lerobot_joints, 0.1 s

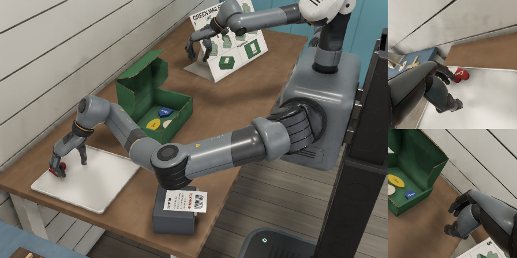R joints 19 98 -15 129 73 -54 41, 542 -301 956, 6 2 -100, 98 18 6, 31, tips 17 23 123, 26 70 124, 6 71 125, -15 71 121. L joints 61 50 -62 76 44 -81 87, 718 299 822, -5 -5 -100, -69 -72 7, 54, tips 17 -12 124, 27 -82 125, 6 -82 125, -16 -80 121. Torso joints 544. Base. Camera -11 1026 1682, 32 -74 -60, -92 -40 1
{"right_j1.pos": 18.9, "right_j2.pos": 98.2, "right_j3.pos": -15.4, "right_j4.pos": 129.4, "right_j5.pos": 73.4, "right_j6.pos": -53.6, "right_j7.pos": 41.3, "right_grip.pos": 32, "right_thumb_x.pos": 16.5, "right_thumb_y.pos": 22.9, "right_thumb_z.pos": 123.3, "right_index_x.pos": 25.6, "right_index_y.pos": 70.2, "right_index_z.pos": 124.1, "right_middle_x.pos": 5.6, "right_middle_y.pos": 70.6, "right_middle_z.pos": 124.5, "right_ring_x.pos": -14.7, "right_ring_y.pos": 70.8, "right_ring_z.pos": 121.2, "left_j1.pos": 60.9, "left_j2.pos": 49.7, "left_j3.pos": -61.6, "left_j4.pos": 76.1, "left_j5.pos": 44.3, "left_j6.pos": -81.4, "left_j7.pos": 86.7, "left_grip.pos": 56, "left_thumb_x.pos": 16.8, "left_thumb_y.pos": -11.8, "left_thumb_z.pos": 123.9, "left_index_x.pos": 26.7, "left_index_y.pos": -81.9, "left_index_z.pos": 124.8, "left_middle_x.pos": 5.6, "left_middle_y.pos": -82.0, "left_middle_z.pos": 124.7, "left_ring_x.pos": -15.5, "left_ring_y.pos": -79.9, "left_ring_z.pos": 121.4, "t1.pos": 543.7, "forward.pos": 0.0, "left.pos": 0.0, "turn_left.pos": 0.0}

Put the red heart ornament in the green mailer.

{"right_j1.pos": 18.8, "right_j2.pos": 98.2, "right_j3.pos": -15.4, "right_j4.pos": 129.5, "right_j5.pos": 73.4, "right_j6.pos": -53.6, "right_j7.pos": 41.3, "right_grip.pos": 33, "right_thumb_x.pos": 16.0, "right_thumb_y.pos": 23.4, "right_thumb_z.pos": 123.2, "right_index_x.pos": 25.7, "right_index_y.pos": 70.2, "right_index_z.pos": 124.1, "right_middle_x.pos": 5.6, "right_middle_y.pos": 70.7, "right_middle_z.pos": 124.6, "right_ring_x.pos": -14.9, "right_ring_y.pos": 70.7, "right_ring_z.pos": 121.2, "left_j1.pos": 61.6, "left_j2.pos": 49.7, "left_j3.pos": -61.0, "left_j4.pos": 74.9, "left_j5.pos": 46.6, "left_j6.pos": -79.4, "left_j7.pos": 81.1, "left_grip.pos": 69, "left_thumb_x.pos": 16.8, "left_thumb_y.pos": -5.0, "left_thumb_z.pos": 123.9, "left_index_x.pos": 27.7, "left_index_y.pos": -88.2, "left_index_z.pos": 125.2, "left_middle_x.pos": 5.6, "left_middle_y.pos": -88.2, "left_middle_z.pos": 124.8, "left_ring_x.pos": -16.4, "left_ring_y.pos": -88.6, "left_ring_z.pos": 120.7, "t1.pos": 543.7, "forward.pos": 0.0, "left.pos": 0.0, "turn_left.pos": 0.0}
